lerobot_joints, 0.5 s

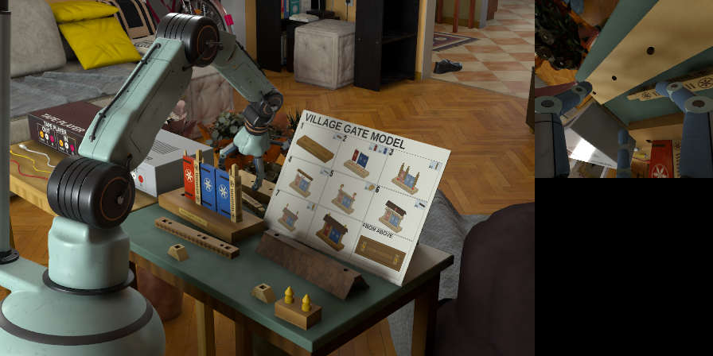R joints -3 38 82 31 43 156, 596 125 73, 16 37 -91, -98 -6 -20, 100, tips 0 -58 147, 50 29 146, -50 29 147. Torso joints 210. Base. Camera -877 -978 812, 76 53 -38, 57 -82 -1
{"j1.pos": -3.1, "j2.pos": 37.9, "j3.pos": 81.9, "j4.pos": 31.3, "j5.pos": 43.2, "j6.pos": 155.5, "grip.pos": 70, "thumb_x.pos": 0.0, "thumb_y.pos": -57.9, "thumb_z.pos": 147.0, "index_x.pos": 50.1, "index_y.pos": 29.0, "index_z.pos": 146.4, "middle_x.pos": -50.4, "middle_y.pos": 28.7, "middle_z.pos": 147.0, "t1.pos": 210.3, "forward.pos": 0.0, "left.pos": 0.0, "turn_left.pos": 0.0}

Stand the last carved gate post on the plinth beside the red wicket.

{"j1.pos": -3.1, "j2.pos": 38.6, "j3.pos": 82.4, "j4.pos": 31.9, "j5.pos": 42.1, "j6.pos": 154.5, "grip.pos": 70, "thumb_x.pos": 0.0, "thumb_y.pos": -58.0, "thumb_z.pos": 147.0, "index_x.pos": 50.3, "index_y.pos": 28.9, "index_z.pos": 146.7, "middle_x.pos": -50.7, "middle_y.pos": 28.9, "middle_z.pos": 147.0, "t1.pos": 210.3, "forward.pos": -0.1, "left.pos": 0.0, "turn_left.pos": 0.0}
